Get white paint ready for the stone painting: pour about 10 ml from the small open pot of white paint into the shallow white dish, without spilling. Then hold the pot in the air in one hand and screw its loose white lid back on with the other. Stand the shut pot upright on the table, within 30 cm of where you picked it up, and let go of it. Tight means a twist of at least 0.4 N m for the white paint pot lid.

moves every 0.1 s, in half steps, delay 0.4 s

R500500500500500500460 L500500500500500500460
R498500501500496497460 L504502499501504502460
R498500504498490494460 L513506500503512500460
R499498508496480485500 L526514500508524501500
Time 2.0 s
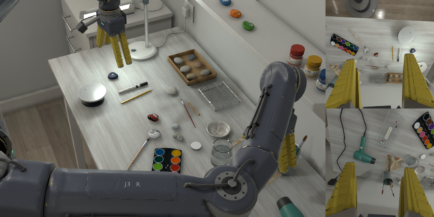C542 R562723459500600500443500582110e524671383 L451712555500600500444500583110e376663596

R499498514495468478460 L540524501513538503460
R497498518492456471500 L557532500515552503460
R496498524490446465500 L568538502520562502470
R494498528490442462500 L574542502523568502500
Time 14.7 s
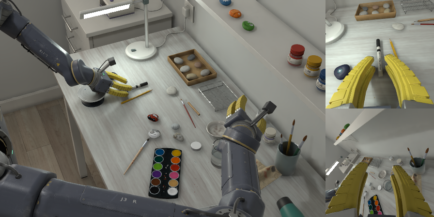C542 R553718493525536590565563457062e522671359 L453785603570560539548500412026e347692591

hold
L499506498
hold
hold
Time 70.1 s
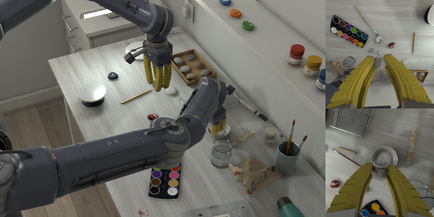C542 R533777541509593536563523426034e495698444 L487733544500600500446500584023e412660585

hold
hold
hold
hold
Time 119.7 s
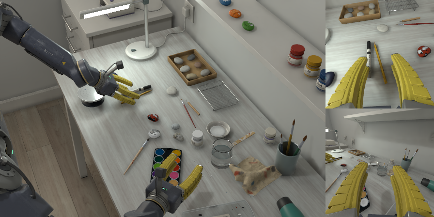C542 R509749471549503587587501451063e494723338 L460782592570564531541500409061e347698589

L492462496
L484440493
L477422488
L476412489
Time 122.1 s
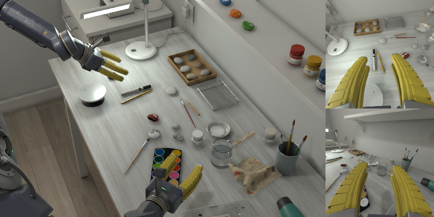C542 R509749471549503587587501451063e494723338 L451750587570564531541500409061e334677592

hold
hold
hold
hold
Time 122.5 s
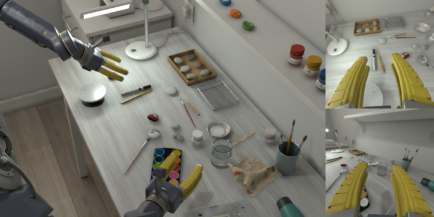C542 R509749471549503587587501451063e494723338 L451750587570564531541500409061e334677592

done
